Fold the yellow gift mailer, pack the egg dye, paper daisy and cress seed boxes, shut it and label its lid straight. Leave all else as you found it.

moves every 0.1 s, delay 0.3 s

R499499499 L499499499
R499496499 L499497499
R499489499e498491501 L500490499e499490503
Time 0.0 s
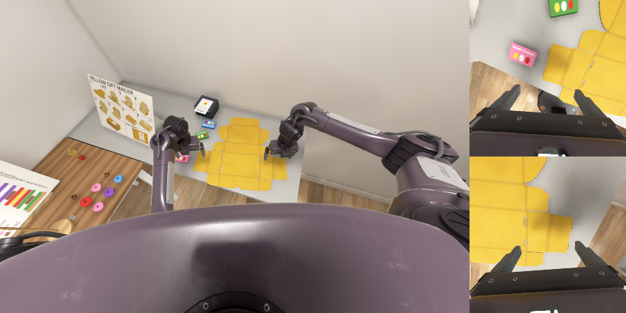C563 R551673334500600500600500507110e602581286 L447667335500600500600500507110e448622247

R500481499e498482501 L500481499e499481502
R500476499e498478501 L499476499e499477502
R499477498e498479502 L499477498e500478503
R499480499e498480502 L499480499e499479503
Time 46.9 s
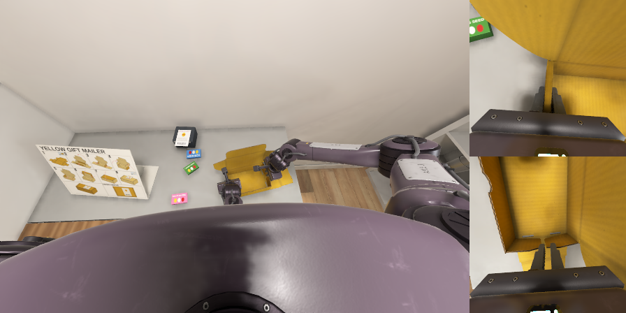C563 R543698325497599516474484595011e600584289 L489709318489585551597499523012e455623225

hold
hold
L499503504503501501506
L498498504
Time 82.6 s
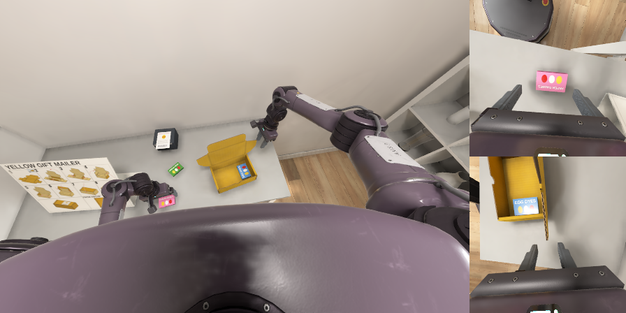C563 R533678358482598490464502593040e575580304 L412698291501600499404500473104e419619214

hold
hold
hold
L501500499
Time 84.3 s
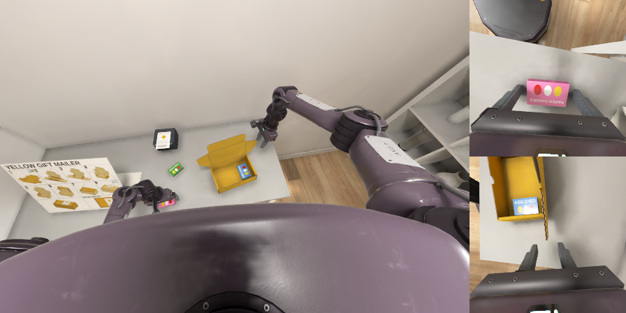C563 R533678358482598490464502593040e575580304 L411711290500600500404500474104e412616214

hold
L500499500500500500497
hold
L500499499500500500497
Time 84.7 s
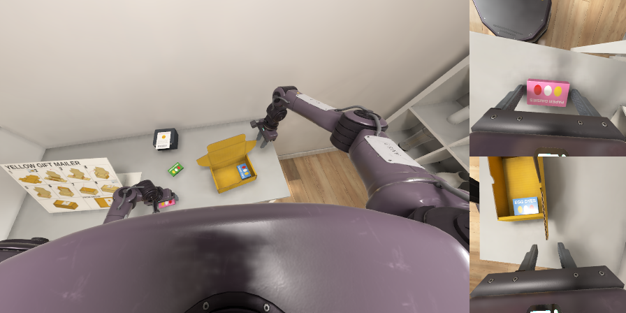C563 R533678358482598490464502593040e575580304 L411711290500600500403500474097e411616214

hold
L501499499500500500497
hold
L501499499501500500497
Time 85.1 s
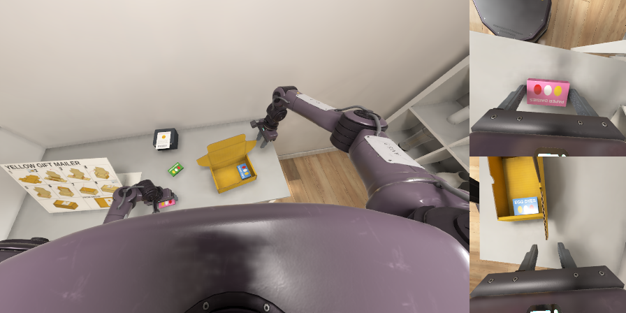C563 R533678358482598490464502593040e575580304 L410711290500600500403500474091e411616214

hold
L500500499500500500497
hold
L500499499500500500497
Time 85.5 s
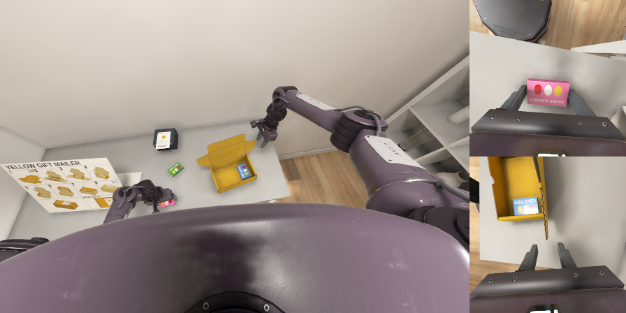C563 R533678358482598490464502593040e575580304 L411711290500600500403500474085e411616214

L501499499
L501499499500500500497
hold
hold
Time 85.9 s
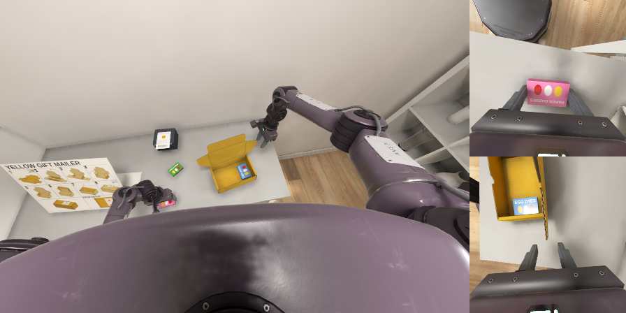C563 R533678358482598490464502593040e575580304 L410711290500600500403500474080e411616214

L500497500
L502486500500501500500e505502499
L504473501500504500500e507502497
L511460503500512500500e508504502
L516455505500519500500e510507509
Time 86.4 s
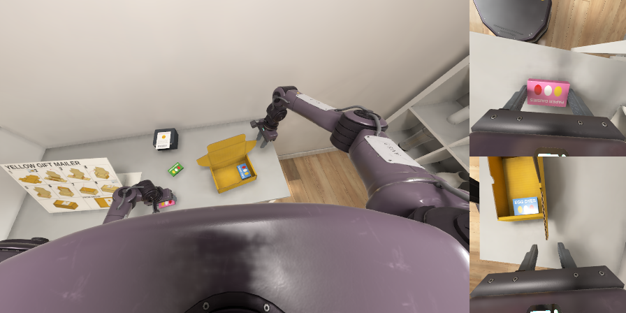C563 R533678358482598490464502593040e575580304 L411710290500600500403500474079e411616214

L516467506500517501500
L516482506500513500500
L517490505499511500500
L517491506500510500500
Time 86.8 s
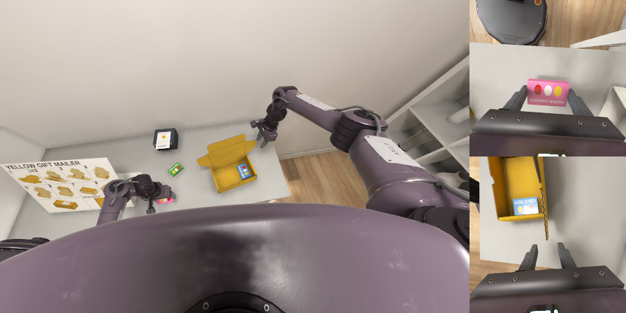C563 R533678358482598490464502593040e575580304 L415695291500600500400500490079e415617214

L518489510501510500500e475493520
L524491509500513500500e453482530
L536496509499518500500e466486538
L548498513499522499500e487494544
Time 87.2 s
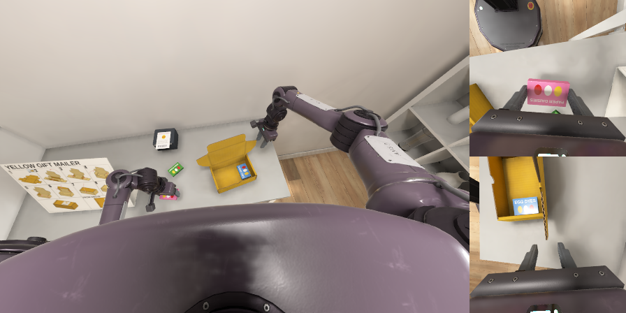C563 R533678358482598490464502593040e575580303 L422689294499600500400499508079e417619218

L553498517499524499500e499497550
L552498518500524500500e506497551
L553498518500523500500e513497550
L553498517500523500500e521497548
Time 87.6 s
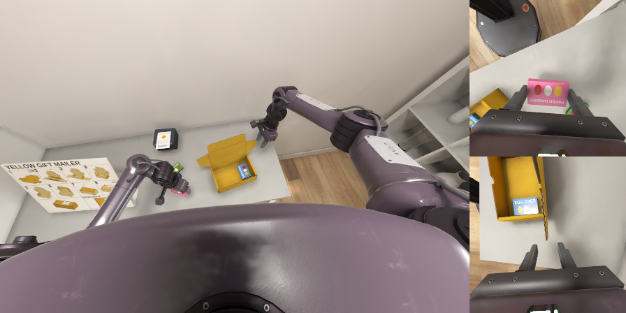C563 R533678358482598490464502593040e575580304 L438686300500600500406500534079e404614233

L553498517500524499500e524494548
L553499517500524499500e526489550
L552498518500523500500e530485550
L551499520500522500500e537486543
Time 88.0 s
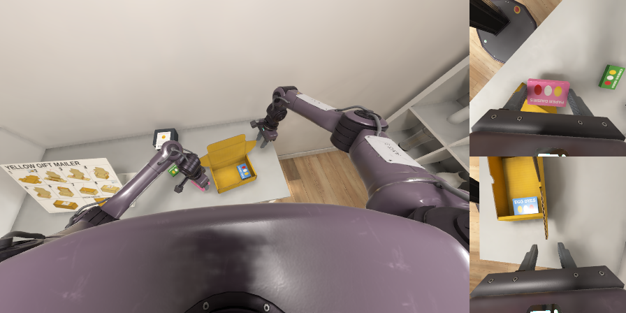C563 R533678358481598490464502593040e575580303 L460686308499600500424499565079e409612254

L549501522500520499500
L542504521500515499500
L530505519501508500500
L516505514
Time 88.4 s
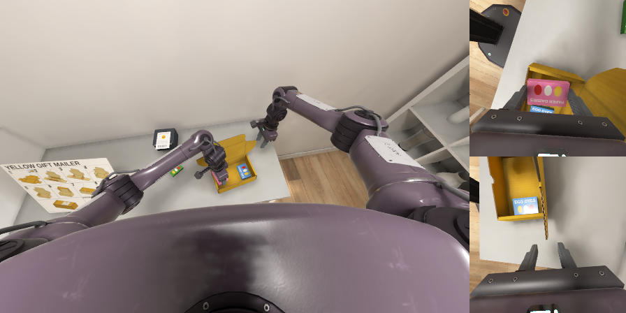C563 R533678358481598490464502593040e575580303 L483686316499600500451500587079e423607274

L505502506
L500500500500500499500
hold
hold
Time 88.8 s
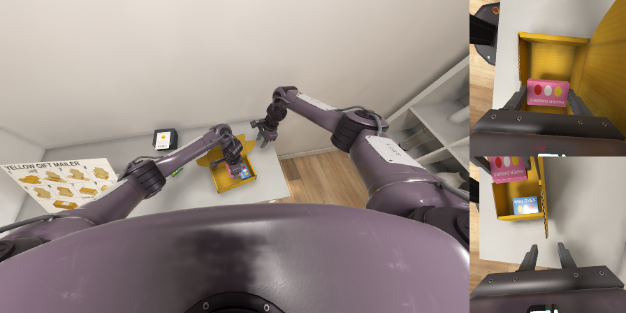C563 R533678358481598490464502593040e574580303 L496688325499600500464499593079e436603282

hold
L498512499
L497526498
L496532497
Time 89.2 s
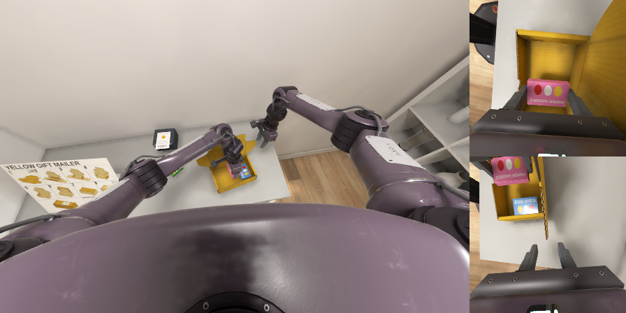C563 R533678358481598490464502593040e575580303 L497689325500600500465500593079e437603282

L497531498
L498525498
L498518499
L499514499
